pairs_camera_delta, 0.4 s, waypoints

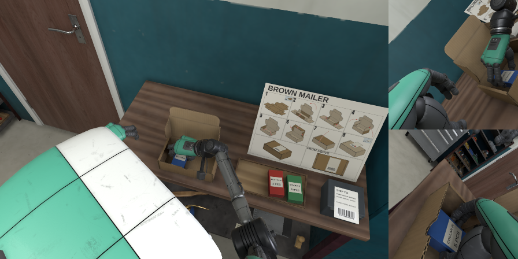R -53 107 1089, -13 35 93, -94 -35 0, 47, tips 14 15 124, 23 76 125, 6 77 125, -10 43 56, -22 42 51. L -230 45 958, 23 21 95, -69 73 0, 43, tips 15 -17 124, 23 -75 125, 6 -76 125, -10 -40 66, -21 -39 60. Base. Camera 1737, -1 -61 -79

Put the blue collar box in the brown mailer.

R: position x=+0 y=+4 z=+4 rotation rx=+0.0 ry=+0.0 rz=+0.1 grip=-15 thumb thumb_x=+1 thumb_y=+21 thumb_z=-4 index index_x=-1 index_y=-10 index_z=-1 middle middle_x=+0 middle_y=-10 middle_z=-2 ring ring_x=+0 ring_y=+0 ring_z=+0 little little_x=+1 little_y=+0 little_z=+0 | L: position x=+0 y=+0 z=+0 grip=-1 thumb thumb_x=+0 thumb_y=+0 thumb_z=+0 index index_x=+0 index_y=+1 index_z=+0 middle middle_x=+0 middle_y=+1 middle_z=+0 ring ring_x=+0 ring_y=+0 ring_z=+0 little little_x=+0 little_y=+0 little_z=-1 | base forward=+0 left=+0 turn_left=+0.0
